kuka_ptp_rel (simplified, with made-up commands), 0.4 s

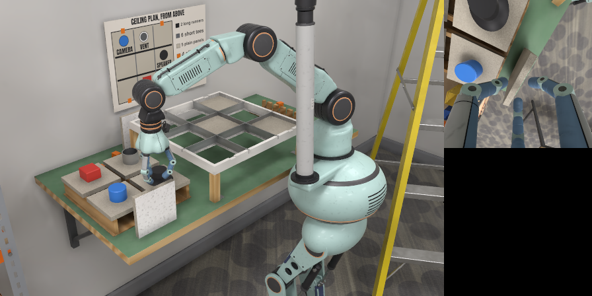R joints -72 43 69 -6 67 -101, 186 588 182, 0 0 -100, -100 7 0, 40, tips 0 -28 147, 24 14 146, -24 14 146. Torso joints 303. Base. Camera -790 1264 891, 63 -62 -47, -70 -72 0

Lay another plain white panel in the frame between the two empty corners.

PTP_REL {A1 -0.35, A2 1.88, A3 -1.06, A4 -0.39, A5 -0.43, A6 -1.92}
